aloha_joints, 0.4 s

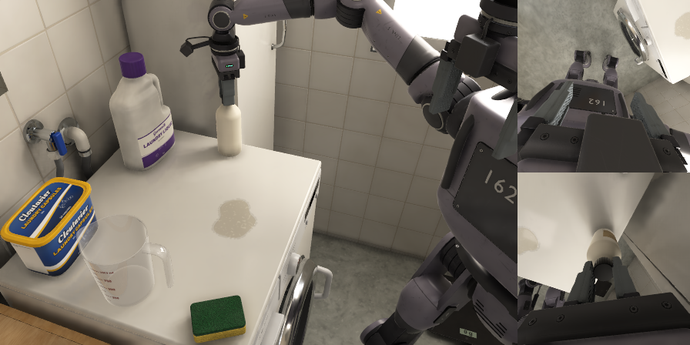R joints -19 117 -4 64 -56 81 -16, 363 -655 1023, 0 0 -100, -16 -99 0, 29. L joints 156 -4 -102 65 -24 104 -110, 275 -45 1289, 0 0 -100, 0 -100 0, 94. Torso joints 362. Camera 701 241 1589, -33 -69 -65, -90 43 0
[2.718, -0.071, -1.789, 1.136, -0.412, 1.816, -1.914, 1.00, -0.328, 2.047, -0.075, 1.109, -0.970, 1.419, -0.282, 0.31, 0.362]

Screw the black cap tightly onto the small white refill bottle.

[2.718, -0.071, -1.789, 1.136, -0.412, 1.816, -1.914, 1.00, -0.308, 2.012, -0.042, 1.119, -1.026, 1.441, -0.631, 0.47, 0.362]
